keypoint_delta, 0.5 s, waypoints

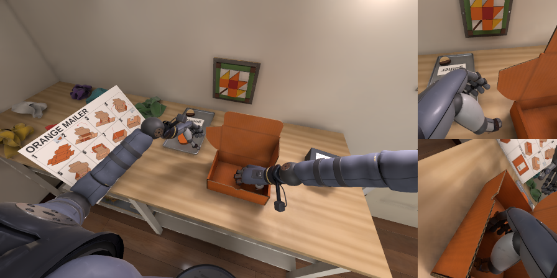R 163 645 341, 5 97 23, -95 -2 30, 59, tips 14 9 124, 20 83 125, 4 84 125, -13 85 121, -27 87 109. L -40 527 485, 59 80 -10, -16 0 -99, 61, tips 15 -9 125, 21 -84 125, 4 -84 125, -12 -85 122, -28 -87 109. Base. Camera 663, 0 73 68, 100 0 0

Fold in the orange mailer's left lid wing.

R503515501505500497496500499t503500501i502504501r500500500l500500500 L503502507498501494500501503t500500500i500500500m500500500r500500500l500501500 B500500500
